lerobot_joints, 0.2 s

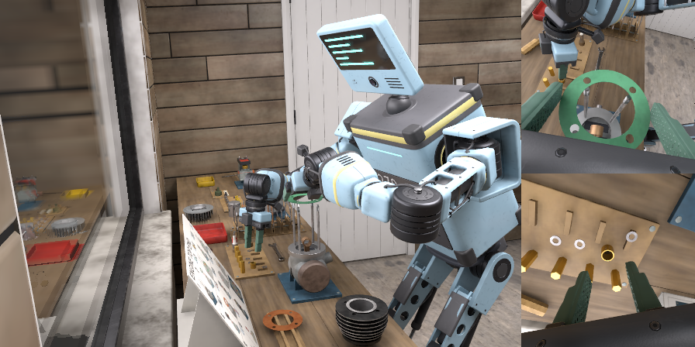R joints 63 42 -39 110 52 -99 23, 494 -257 84, 15 6 -99, -35 94 0, 42. L joints 106 30 -77 118 99 -50 162, 389 -67 288, -12 -78 -61, -99 17 -2, 104. Torso joints 405. Base. Camera 960 1148 672, -33 -92 -23, -93 35 -6
{"right_j1.pos": 62.6, "right_j2.pos": 42.1, "right_j3.pos": -39.4, "right_j4.pos": 110.1, "right_j5.pos": 52.4, "right_j6.pos": -99.3, "right_j7.pos": 23.4, "right_grip.pos": 38, "left_j1.pos": 106.4, "left_j2.pos": 30.3, "left_j3.pos": -77.1, "left_j4.pos": 117.6, "left_j5.pos": 98.9, "left_j6.pos": -49.9, "left_j7.pos": 161.9, "left_grip.pos": 94, "t1.pos": 405.4, "forward.pos": 0.0, "left.pos": 0.0, "turn_left.pos": 0.0}

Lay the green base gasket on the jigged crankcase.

{"right_j1.pos": 62.6, "right_j2.pos": 42.1, "right_j3.pos": -39.4, "right_j4.pos": 110.1, "right_j5.pos": 52.4, "right_j6.pos": -99.3, "right_j7.pos": 23.4, "right_grip.pos": 38, "left_j1.pos": 105.6, "left_j2.pos": 30.9, "left_j3.pos": -77.6, "left_j4.pos": 118.2, "left_j5.pos": 97.6, "left_j6.pos": -49.2, "left_j7.pos": 162.3, "left_grip.pos": 93, "t1.pos": 405.4, "forward.pos": 0.0, "left.pos": 0.0, "turn_left.pos": 0.0}
